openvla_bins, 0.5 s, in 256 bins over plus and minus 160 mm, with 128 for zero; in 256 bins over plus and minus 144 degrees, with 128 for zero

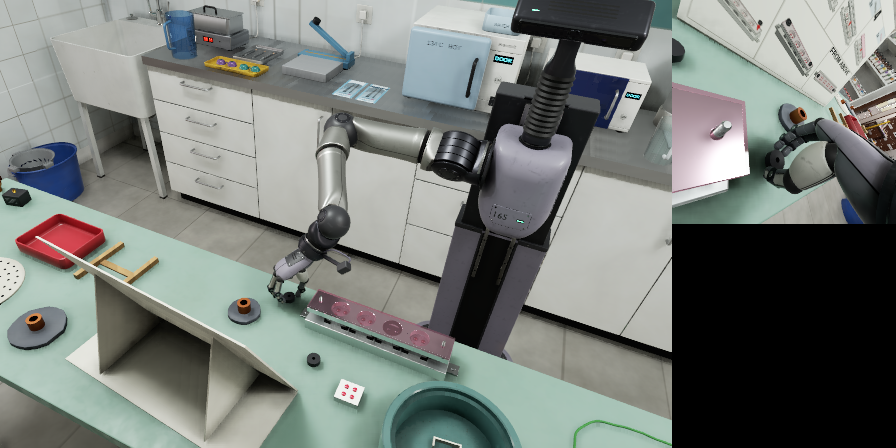R -102 158 1011, -5 79 61, -94 16 -29, 24, tips 12 21 104, 20 57 105, 5 59 105, -9 36 46. Base. Camera 765, 5 -79 -61

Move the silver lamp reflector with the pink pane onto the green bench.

158 87 79 124 118 126 138 128 122 128 128 134 128 129 133 128 129 126 135 128 128 128
